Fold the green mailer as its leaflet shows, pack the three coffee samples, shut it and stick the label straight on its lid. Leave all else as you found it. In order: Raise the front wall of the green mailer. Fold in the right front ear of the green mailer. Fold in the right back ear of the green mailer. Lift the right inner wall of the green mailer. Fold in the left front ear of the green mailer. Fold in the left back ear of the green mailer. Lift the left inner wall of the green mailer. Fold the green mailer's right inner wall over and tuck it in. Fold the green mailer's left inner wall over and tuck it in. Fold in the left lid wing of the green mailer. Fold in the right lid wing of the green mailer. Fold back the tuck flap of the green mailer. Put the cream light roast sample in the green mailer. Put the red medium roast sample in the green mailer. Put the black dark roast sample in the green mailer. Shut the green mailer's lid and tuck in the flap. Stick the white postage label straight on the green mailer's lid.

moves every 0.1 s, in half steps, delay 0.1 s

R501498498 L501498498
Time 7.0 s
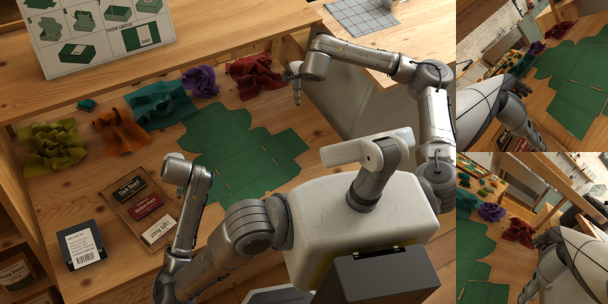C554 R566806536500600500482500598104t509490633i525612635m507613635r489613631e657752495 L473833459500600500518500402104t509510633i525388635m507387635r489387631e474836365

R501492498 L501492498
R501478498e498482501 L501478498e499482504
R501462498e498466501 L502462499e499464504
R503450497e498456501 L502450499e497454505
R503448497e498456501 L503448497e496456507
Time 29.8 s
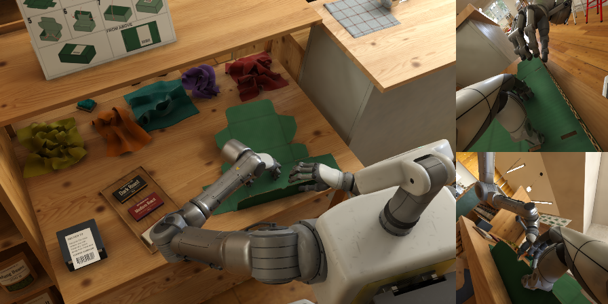C554 R570842464425564516437423514043t513519634i525579635m506579635r489579631e697817409 L544857474500600502410501457079t511497634i525402635m506401635r489401631e474803391

R483518550502488499500 Lm502501501
R488514532502492499500 Lt500498500
R495506514t500501500
Rt500499500 L498516492
Rt500498500 Lt500498500
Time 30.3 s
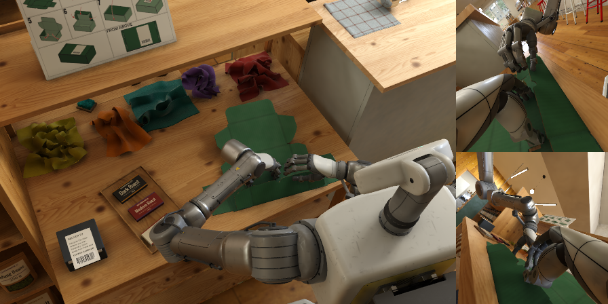C554 R568844472424565511436424510034t515529633i525579635m506579635r489579631e693814422 L544857474501600502410501457079t511496634i525402635m507401635r489401631e474803391

R501500496t499497500
R512494461502508499500t499496500 Lt500499499
R525490425500516500500t499493501i500501500m500501500r500501500
R533496416500516500500t499492501 Lm501502501
R534506435t499494501r500502500 Lt500498500
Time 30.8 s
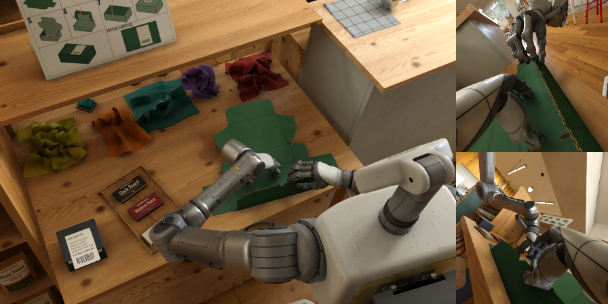C554 R571843462425565516437424514039t514524634i525579635m506579635r489579631e696816413 L544857474501600502410502457079t511497633i525402635m507401635r489401631e474803391

R531512471500494500500t499496500i500503500m500503500r500504500 Lm501502501
R531512500500484500500t500499500i500502500m500502500r500502500 Lt500498501
R533510514499480498500t499496500i500505500m500505500r500505500 Lm501503501
R533508516499478498500t500499500i500501500m500501500r500501500
R533506514499478498500t499496500i500504500m500504500r500504500
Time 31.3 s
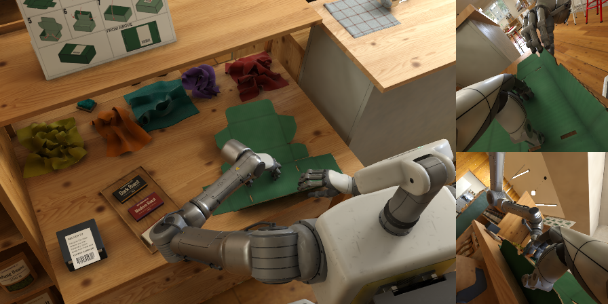C554 R580845458425565510435424508048t513519634i525583635m506583635r489584631e704812408 L544857474501600502410501457079t511497634i525402635m507401635r489401631e474803391

R531506514499480498500t500499500i500501500m500501500r500501500 Lm500502501
R531508514499480498500t499496500i500504500m500504500r500504500
R531508514499480498500t500499500i500501500m500501500r500501500
R531506514499480498500t499496500i500504500m500504500r500504500
R528504513501482498500t499494500i500506500m500506500r500506500
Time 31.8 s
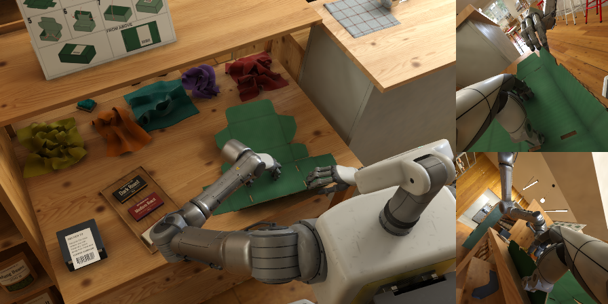C554 R590848461425566494434425495055t513515634i525587635m506587635r489587631e708802423 L544857474501600502410501457079t511497634i525402635m506401635r489401631e474803391

R517504508499488498500t499493500i500507500m500507500r500507500
R507502502499494498500 Lm501502501
hold
hold
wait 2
R498498499
